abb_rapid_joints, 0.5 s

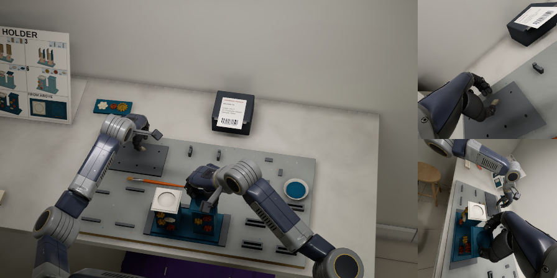R joints 35 88 -70 90 91 -74 -6, 509 -52 186, 0 0 -100, 50 87 0, 42, tips 15 19 124, 24 75 125, 6 76 125, -10 40 66, -21 39 59. L joints 14 72 -47 42 36 -66 16, 741 186 69, 0 0 -100, -100 1 0, 28, tips 15 -25 124, 24 -68 125, 6 -68 125, -10 -40 66, -21 -39 59. Torso joints 487. Base. Camera -311 -239 1621, 57 12 -81, 18 -98 -2
T_ROB_R: MoveAbsJ [35.0,87.6,-69.6,90.2,90.8,-73.5,-5.6], vmax, fine, tool0;
T_ROB_R: g_MoveTo 41.7;
T_ROB_R: Set_thumb [14.9,18.6,124.3];
T_ROB_R: Set_index [23.6,75.1,124.9];
T_ROB_R: Set_middle [6.1,75.6,125.1];
T_ROB_R: Set_ring [-9.7,40.2,66.0];
T_ROB_R: Set_little [-21.2,39.0,59.3];
T_ROB_L: MoveAbsJ [14.3,72.3,-47.3,41.6,35.8,-65.8,16.2], vmax, fine, tool0;
T_ROB_L: g_MoveTo 28.3;
T_ROB_L: Set_thumb [14.6,-24.8,124.1];
T_ROB_L: Set_index [24.0,-67.9,125.3];
T_ROB_L: Set_middle [6.2,-68.4,125.1];
T_ROB_L: Set_ring [-10.2,-40.0,66.3];
T_ROB_L: Set_little [-21.2,-39.2,59.1];
Set_torso [487.4];
Set_base [0.0,0.0,0.0];

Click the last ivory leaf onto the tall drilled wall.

T_ROB_R: MoveAbsJ [35.4,86.5,-70.3,90.7,90.1,-72.9,-5.6], vmax, fine, tool0;
T_ROB_R: g_MoveTo 45.2;
T_ROB_R: Set_thumb [17.8,16.3,124.9];
T_ROB_R: Set_index [23.6,75.0,125.8];
T_ROB_R: Set_middle [6.1,78.1,126.1];
T_ROB_R: Set_little [-21.0,39.1,59.3];
T_ROB_L: MoveAbsJ [14.2,72.4,-47.3,41.0,35.6,-65.3,16.3], vmax, fine, tool0;
T_ROB_L: Set_thumb [14.6,-25.2,124.1];
T_ROB_L: Set_middle [6.1,-68.3,125.3];
T_ROB_L: Set_ring [-10.3,-40.2,65.7];
T_ROB_L: Set_little [-21.5,-39.3,58.9];
Set_base [0.2,-0.1,0.0];
